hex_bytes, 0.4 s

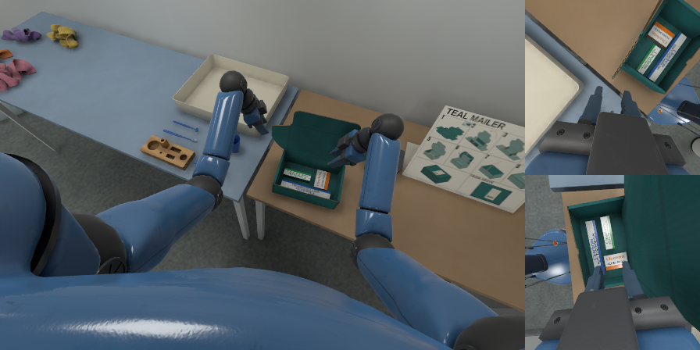R 246 674 440, -34 92 18, 31 -7 95, 36. L 3 657 570, 38 92 12, 12 7 -99, 36. Base. Camera 1671, 0 87 49, 100 0 0

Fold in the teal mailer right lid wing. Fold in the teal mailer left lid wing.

4C5A6E40A647A0F7A59F49AC7C07AC5E48A4C1C9D4800800800
